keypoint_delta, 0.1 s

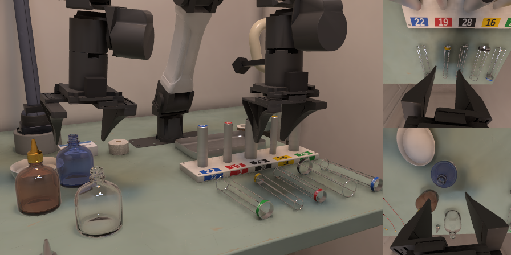R -187 192 665, -8 100 0, 88 7 47, 75. L 133 192 673, 2 100 -6, 96 -1 27, 46. Camera 290, 0 26 97, 100 0 0

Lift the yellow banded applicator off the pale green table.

R500500500 L499517488506500498497500497
